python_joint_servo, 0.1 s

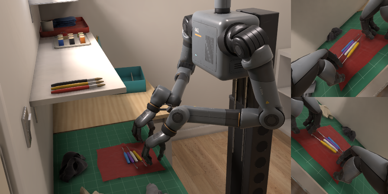R joints -8 36 -54 118 -16 -63 58, 381 -97 821, -3 -2 -100, 99 13 -3, 26, tips 17 26 124, 25 68 125, 6 68 125, -14 68 121. L joints -21 13 -39 115 -18 -57 28, 393 82 823, 0 -1 -100, -98 20 0, 23, tips 17 -29 123, 25 -67 124, 6 -69 124, -14 -68 121. Torso joints 757. Base. Camera 731 1206 1581, -25 -89 -38, -95 29 -6
right.servo_j([-0.133, 0.630, -0.936, 2.061, -0.272, -1.097, 1.009])
right.gripper.move(0.026)
right.move_thumb(0.017, 0.026, 0.124)
right.move_index(0.025, 0.068, 0.125)
right.move_middle(0.006, 0.068, 0.125)
right.move_ring(-0.014, 0.068, 0.121)
left.servo_j([-0.367, 0.229, -0.682, 2.007, -0.314, -0.993, 0.487])
left.gripper.move(0.023)
left.move_thumb(0.017, -0.029, 0.123)
left.move_index(0.025, -0.067, 0.124)
left.move_middle(0.006, -0.069, 0.124)
left.move_ring(-0.014, -0.068, 0.121)
torso.move(0.757)
base.move(0.000, 0.000, 0.000)

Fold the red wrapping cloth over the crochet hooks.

right.servo_j([-0.136, 0.632, -0.935, 2.062, -0.273, -1.096, 1.009])
right.move_ring(-0.014, 0.067, 0.120)
left.servo_j([-0.369, 0.230, -0.682, 2.007, -0.313, -0.992, 0.487])
left.gripper.move(0.026)
left.move_thumb(0.017, -0.025, 0.124)
left.move_index(0.025, -0.069, 0.124)
left.move_middle(0.006, -0.068, 0.124)
left.move_ring(-0.015, -0.069, 0.121)
